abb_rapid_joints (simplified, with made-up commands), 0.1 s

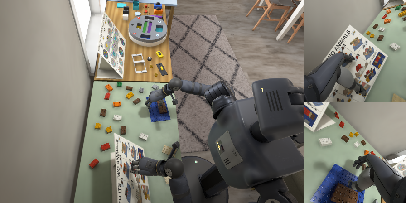R joints -43 20 44 130 49 -65 -12, 267 -453 79, 0 -1 -100, 99 -11 0, 48, tips 15 15 124, 24 77 125, 6 78 125, -10 40 66, -21 39 59. L joints 42 10 -57 121 24 -99 37, 420 -60 202, 0 0 -100, -82 57 0, 96, tips 15 12 123, 21 -106 124, 4 -106 125, -13 -107 122, -28 -104 102. Torso joints 739. Base. Camera 533 179 1159, -20 -52 -83, -96 25 8
T_ROB_R: MoveAbsJ [-43.1,20.3,44.5,129.8,48.7,-64.9,-11.8], v10, fine, tool0;
T_ROB_R: g_MoveTo 47.7;
T_ROB_R: Set_thumb [15.0,15.0,124.3];
T_ROB_R: Set_index [23.9,77.4,125.0];
T_ROB_R: Set_middle [6.4,78.0,125.3];
T_ROB_R: Set_ring [-9.8,40.0,65.9];
T_ROB_R: Set_little [-21.2,39.4,59.4];
T_ROB_L: MoveAbsJ [41.8,9.7,-56.9,120.7,24.3,-99.0,37.3], v10, fine, tool0;
T_ROB_L: g_MoveTo 96.0;
T_ROB_L: Set_thumb [15.1,12.0,123.1];
T_ROB_L: Set_index [21.1,-105.7,124.2];
T_ROB_L: Set_middle [4.0,-106.2,125.3];
T_ROB_L: Set_ring [-12.5,-106.9,121.6];
T_ROB_L: Set_little [-28.1,-104.4,102.2];
Set_torso [739.0];
Set_base [0.0,0.0,0.0];

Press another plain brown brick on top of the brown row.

T_ROB_R: MoveAbsJ [-33.8,26.2,40.1,126.5,43.5,-69.8,-3.9], v400, fine, tool0;
T_ROB_R: g_MoveTo 33.1;
T_ROB_R: Set_thumb [16.0,30.0,122.3];
T_ROB_R: Set_index [22.9,70.4,124.0];
T_ROB_R: Set_middle [6.3,71.0,123.3];
T_ROB_R: Set_ring [-9.8,41.0,63.9];
T_ROB_R: Set_little [-21.2,39.4,57.4];
